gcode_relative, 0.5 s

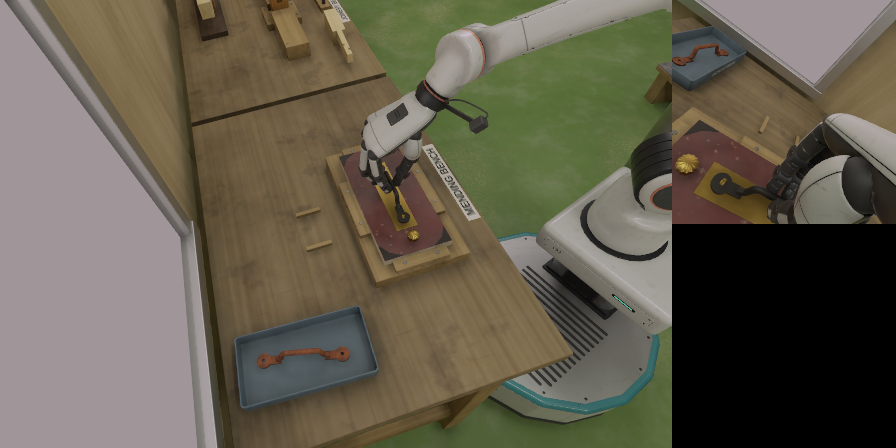R 430 -353 100, -1 0 -100, 92 -38 -1, 4, tips 20 52 177, 33 77 179, 9 79 178, -15 61 80, -31 59 73. Base. Camera 808 81 754, -27 -51 -81, -82 56 -8

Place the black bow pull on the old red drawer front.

G91 G1 X0.3 Y0.3 Z-6.5 A0.0 B0.0 C0.0 S2.5
M100 (thumb) -3.1 -21.7 7.0
M100 (index) 2.7 12.0 4.7
M100 (middle) 0.6 8.0 3.9
